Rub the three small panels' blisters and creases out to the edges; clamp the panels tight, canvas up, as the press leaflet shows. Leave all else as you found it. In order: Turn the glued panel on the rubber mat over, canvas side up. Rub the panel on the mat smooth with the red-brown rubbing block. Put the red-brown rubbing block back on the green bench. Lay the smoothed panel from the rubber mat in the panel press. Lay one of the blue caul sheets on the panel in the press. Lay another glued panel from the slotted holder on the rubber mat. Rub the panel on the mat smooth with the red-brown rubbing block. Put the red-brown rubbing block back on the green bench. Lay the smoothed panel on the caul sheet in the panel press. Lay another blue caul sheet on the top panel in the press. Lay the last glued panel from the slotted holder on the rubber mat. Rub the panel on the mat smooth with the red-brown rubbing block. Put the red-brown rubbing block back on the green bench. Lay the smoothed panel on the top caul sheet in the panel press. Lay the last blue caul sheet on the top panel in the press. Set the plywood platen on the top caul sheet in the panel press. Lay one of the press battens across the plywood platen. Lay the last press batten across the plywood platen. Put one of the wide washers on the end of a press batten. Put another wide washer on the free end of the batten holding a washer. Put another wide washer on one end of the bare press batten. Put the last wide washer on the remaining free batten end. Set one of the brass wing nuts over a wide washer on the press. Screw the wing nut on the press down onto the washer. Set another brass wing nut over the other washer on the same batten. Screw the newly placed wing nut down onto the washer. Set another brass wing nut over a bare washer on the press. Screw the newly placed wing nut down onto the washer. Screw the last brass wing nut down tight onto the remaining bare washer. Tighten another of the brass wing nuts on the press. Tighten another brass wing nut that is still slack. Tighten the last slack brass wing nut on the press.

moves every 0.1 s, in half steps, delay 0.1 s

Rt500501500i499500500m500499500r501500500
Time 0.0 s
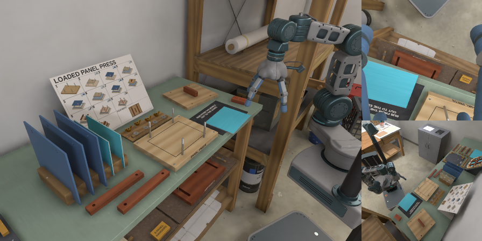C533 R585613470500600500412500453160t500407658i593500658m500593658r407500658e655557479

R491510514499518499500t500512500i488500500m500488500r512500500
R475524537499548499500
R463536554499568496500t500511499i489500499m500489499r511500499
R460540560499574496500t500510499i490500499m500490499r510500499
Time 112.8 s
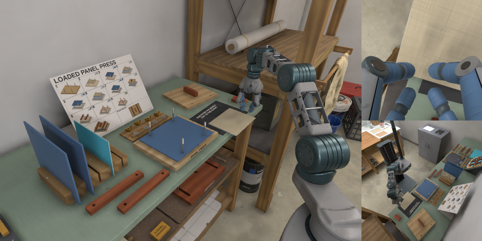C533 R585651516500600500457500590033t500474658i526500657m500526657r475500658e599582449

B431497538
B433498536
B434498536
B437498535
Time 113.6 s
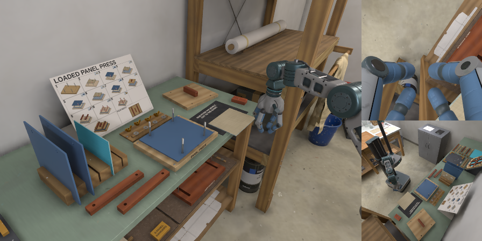C533 R595651471500600500437500578033t500474658i526500657m500526657r475500658e626582406

B466499517
R500502503 B474499514
B482499510
B490499505
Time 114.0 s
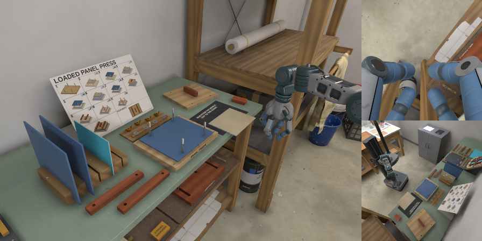C533 R599651463500600500434500575033t500474658i526500657m500526657r475500658e632582400

hold
hold
hold
hold
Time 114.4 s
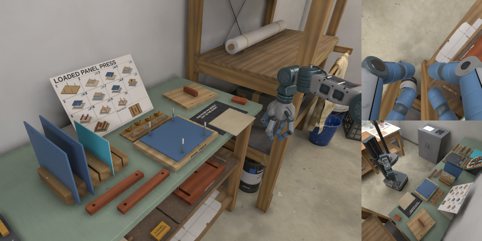C533 R600651462500600500434500575033t500474658i526500657m500526657r475500658e634582399

hold
R497506511511526512500 B500500500
R495512521520552525500
R498514524523566533500
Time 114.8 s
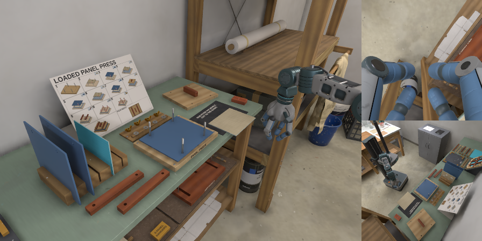C533 R599652464493599507448490585033t500474658i526500657m500526657r475500658e637578396

R496516525521566537500
R494516525518564543500
R495514524517562547500
R495514524514560550500
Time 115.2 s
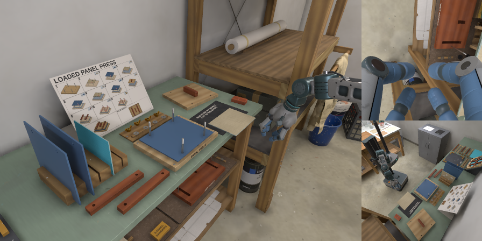C533 R597655470473592529498470595033t500474658i526500657m500526657r475500658e644571391

R495516524510558551500
R495516524507554554500
R495516524505550558500
R495516521504546560500
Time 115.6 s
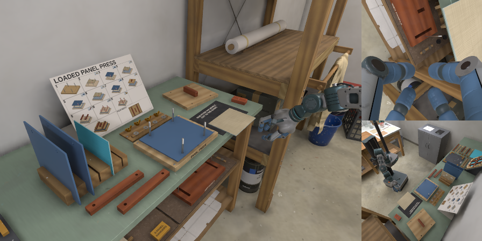C533 R595658476455576547546474585033t500474658i526500657m500526657r475500658e648569390

R495516521501542562500
R495518524499540566500
R495518524498536571500
R495518524496532572500
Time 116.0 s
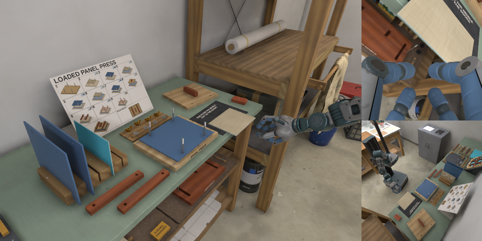C533 R593661481441552562574504568033t500474658i526500657m500526657r474500658e651575398

R496518525493528575500
R494518525493524578500
R494518525493518578500
R495518524493512578500
